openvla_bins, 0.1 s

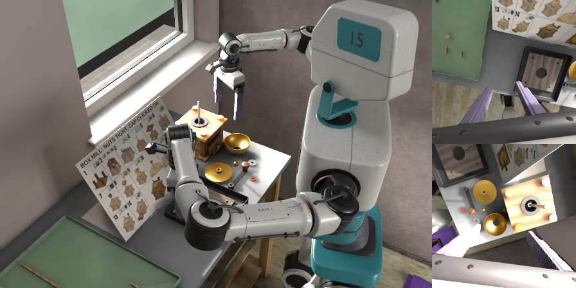R 42 -134 1715, -2 76 65, -54 -56 63, 116. L -93 177 1359, 0 76 65, 19 -64 75, 61. Base. Camera 1215, 0 -76 -65

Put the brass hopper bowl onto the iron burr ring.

138 141 136 128 139 137 231 128 128 128 128 128 128 121 128 128 128
